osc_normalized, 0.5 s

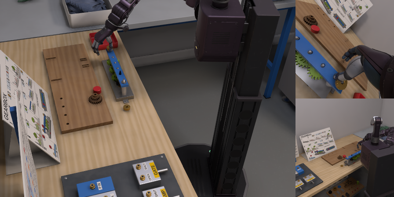R 525 -179 102, 0 0 -100, 89 45 0, 51, tips 17 4 105, 20 67 106, 5 68 105, -8 34 55, -18 33 50. Base. Camera 362 1374 1131, -3 -76 -65, -100 1 3

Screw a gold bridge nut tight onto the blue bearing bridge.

[-0.107, -0.182, 0.110, -0.001, -0.004, 0.076, 0.02, -0.029, 0.022, -0.009, 0.000, 0.000, 0.000, 0.000, 0.000, 0.000, 0.000, 0.000, 0.000, 0.000, 0.000, 0.000, 0.001, 0.001, 0.000]
